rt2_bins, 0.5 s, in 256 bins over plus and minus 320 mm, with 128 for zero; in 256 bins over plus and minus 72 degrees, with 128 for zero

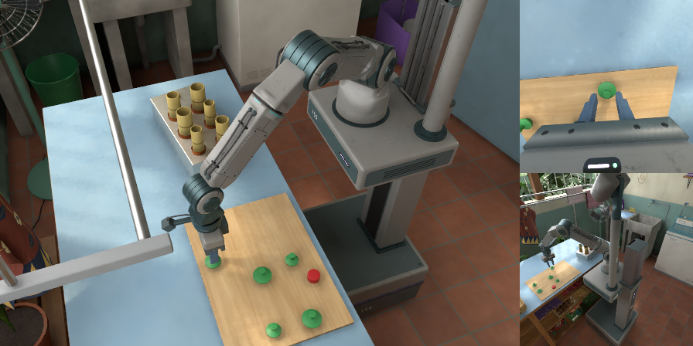R 591 266 863, -1 0 -100, 0 -100 0, 33. Base. Camera 712 947 1896, -23 -63 -74, -94 34 0

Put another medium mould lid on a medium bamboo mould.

0 128 128 121 128 128 128 179 128 128 128
